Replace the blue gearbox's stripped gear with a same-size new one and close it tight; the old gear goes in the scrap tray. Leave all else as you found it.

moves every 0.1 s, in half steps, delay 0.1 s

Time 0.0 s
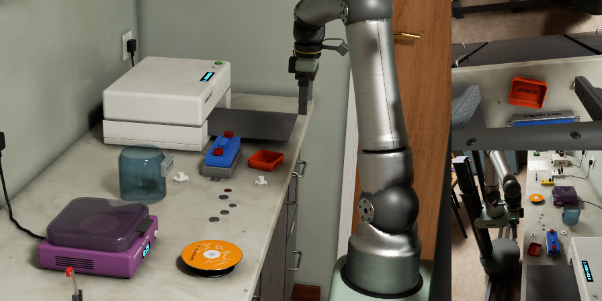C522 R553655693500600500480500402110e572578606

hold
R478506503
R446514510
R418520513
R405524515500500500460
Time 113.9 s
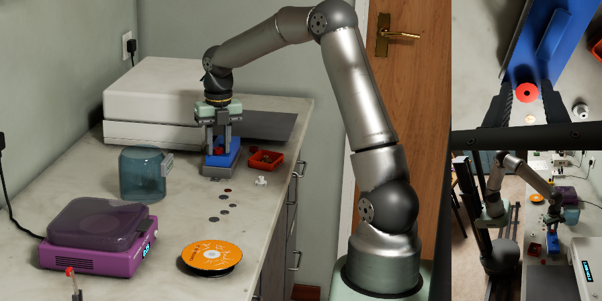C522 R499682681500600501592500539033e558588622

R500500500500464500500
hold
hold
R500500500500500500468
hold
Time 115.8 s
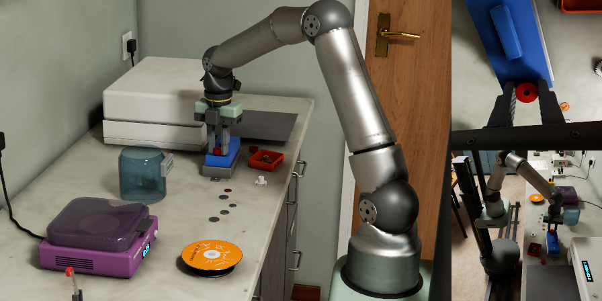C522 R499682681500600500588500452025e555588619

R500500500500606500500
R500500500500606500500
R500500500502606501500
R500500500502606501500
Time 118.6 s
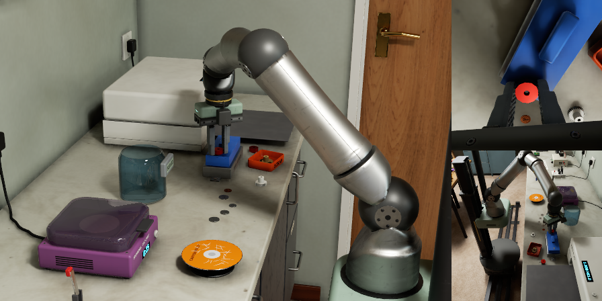C522 R499682681500600500593500537025e522598597

R500500500500500500510
R500500500500500500508
hold
hold
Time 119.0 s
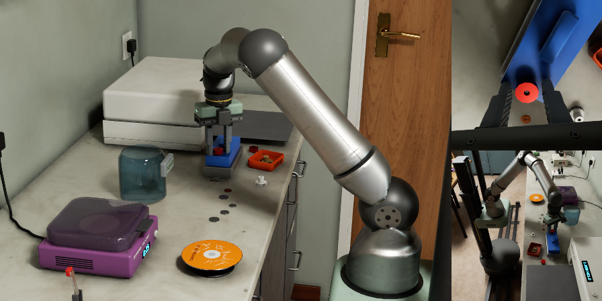C522 R499682681500600500593500537033e522598597

R500500500500492500500
R500502500500454500500
R500502500500414500500
R502498501500398500500
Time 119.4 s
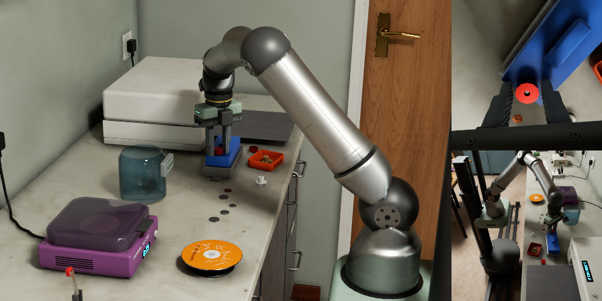C522 R499683681500600500581500559033e523597598

R500498500500394500500
R500500500500394500500
R500500500500394500500
R500500500500394500500
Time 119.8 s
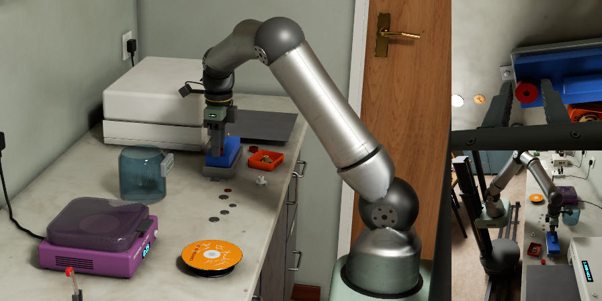C522 R499683681500600500512500599033e530593601

R500500500500394500500
R500500500500394500500
R500500500500394500500
R500500500500394500500
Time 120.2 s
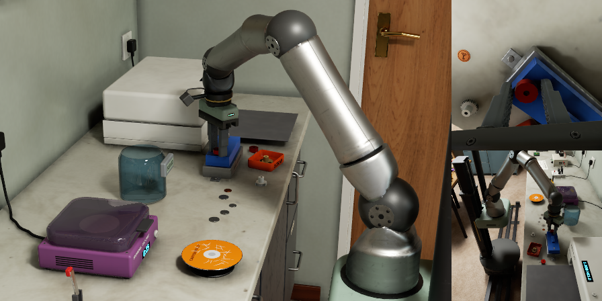C522 R499682681500600500435500576033e536591605

R500500500500396500500
R500498500500396500500
R500500500500394500500
R500500500500394500500
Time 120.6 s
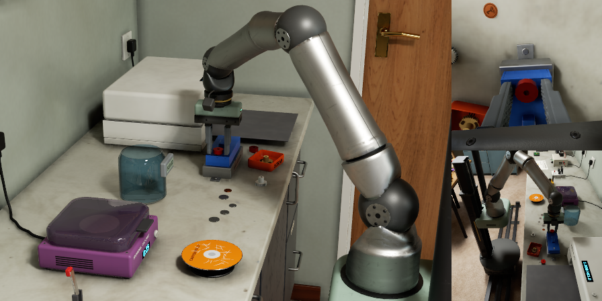C522 R499682681500600500400500506033e541589608

R500500500500394500500
R500500500500394500500
R500500500500394500500
R500500500500394500500
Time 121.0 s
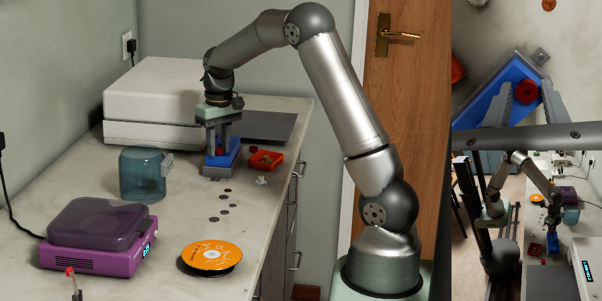C522 R499682681499600500428500431033e545588611

R500500500500394500500
R500500500501394498500
R500500500501394498500
R500500500500394500500
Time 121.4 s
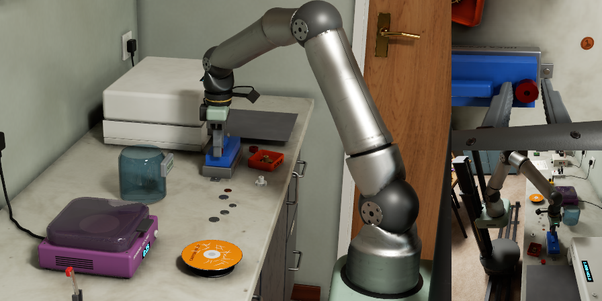C522 R499682681500600500502500400033e549588615

R500500500500396500500
R500500500500394500500
R500500500500394500500
R500500500500394500500
